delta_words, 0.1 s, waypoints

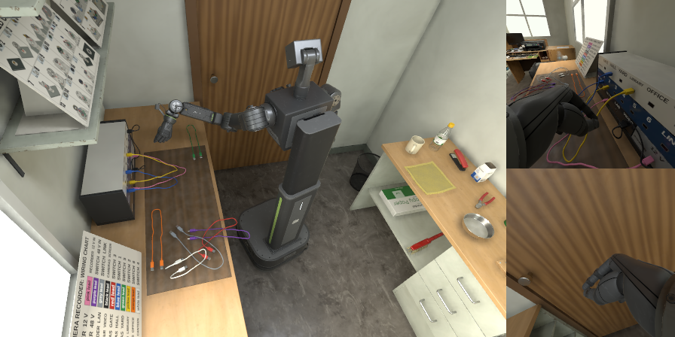R 202 1081 1564, -92 37 13, 18 12 98, 0, tips 10 36 103, 16 43 105, 5 36 58, -8 35 51, -18 33 46. L -417 1075 1073, -62 77 -16, -24 0 97, 0, tips 12 -35 104, 14 -44 105, 5 -36 57, -8 -35 51, -18 -33 46. Base. Camera 1282, 6 76 65, 100 -8 0

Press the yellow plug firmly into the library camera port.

R left 1 tipaway 0t502504499i501497499m500500500r500500500l500500501 L left 33 up 22 near 45 tipaway 0t500506500i499494500m500500503r500500502l501500501 B500500500
